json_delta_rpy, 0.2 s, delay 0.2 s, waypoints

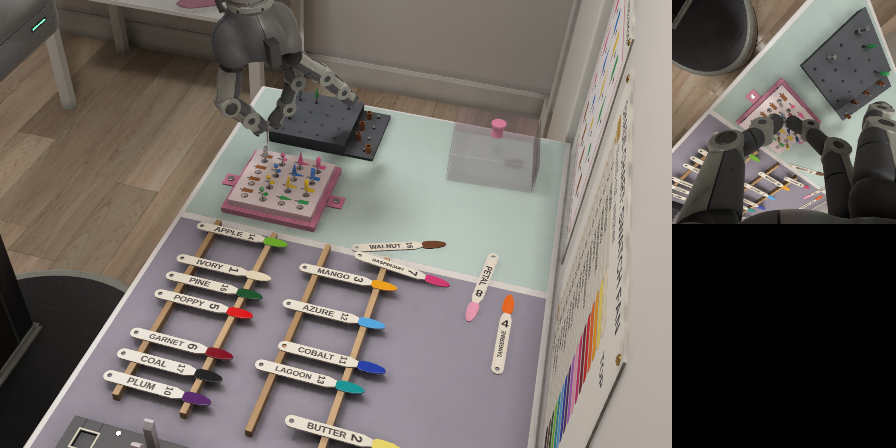R 482 110 101, 6 6 -100, 72 69 9, 3, tips 0 -13 175, 30 114 166, 0 13 178, -30 117 163. Base. Camera 799 -741 739, -18 71 -68, 96 26 3

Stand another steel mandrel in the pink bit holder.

{"arm": {"position": {"x": -8.2, "y": -23.1, "z": -25.1}, "rotation": {"roll": -0.6, "pitch": 0.0, "yaw": 0.0}, "grip": 0.00, "thumb": {"thumb_x": 0.0, "thumb_y": 2.1, "thumb_z": -0.7}, "index": {"index_x": 0.0, "index_y": 5.4, "index_z": -5.0}, "middle": {"middle_x": 0.0, "middle_y": -2.8, "middle_z": -1.1}, "ring": {"ring_x": 0.0, "ring_y": -1.1, "ring_z": 0.2}}}
